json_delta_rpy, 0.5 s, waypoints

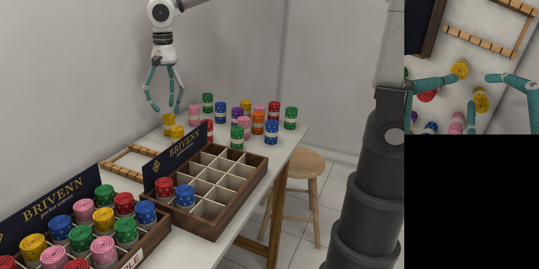R 628 -106 143, 0 1 -100, 99 -15 -1, 54, tips 0 -33 199, 28 17 199, -29 16 199. Base. Camera 28 640 531, 48 -75 -46, -85 -53 -2

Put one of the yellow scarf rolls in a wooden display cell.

{"arm": {"position": {"x": 50.8, "y": -56.1, "z": -41.1}, "rotation": {"roll": -0.3, "pitch": -0.2, "yaw": -1.9}, "index": {"index_x": -0.1, "index_y": -0.5, "index_z": -0.1}, "middle": {"middle_x": 0.5, "middle_y": -0.3, "middle_z": -0.1}}, "base": {"forward": -0.1, "left": 0.1, "turn_left": 0.0}}
